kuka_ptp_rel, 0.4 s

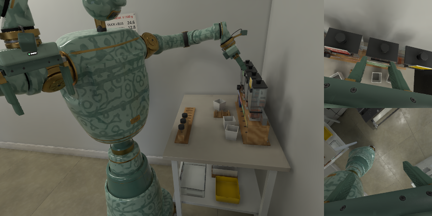R joints -39 99 88 132 -120 157 172, 249 -341 456, 0 0 -100, 0 -100 0, 110. L joints 36 85 -22 118 92 -94 82, 462 477 333, 53 20 -82, 39 -92 2, 49. Torso joints 388. Base. Camera 730 -490 610, -58 68 -45, 79 61 -10

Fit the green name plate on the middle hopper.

R: PTP_REL {A1 0.03, A2 -0.02, A3 0.02, A4 0.05, A5 0.02, A6 0.03, A7 0.01}
L: PTP_REL {A1 3.73, A2 -5.62, A3 -0.53, A4 -1.92, A5 0.01, A6 -6.42, A7 1.13}
L: GRIP(45.2)
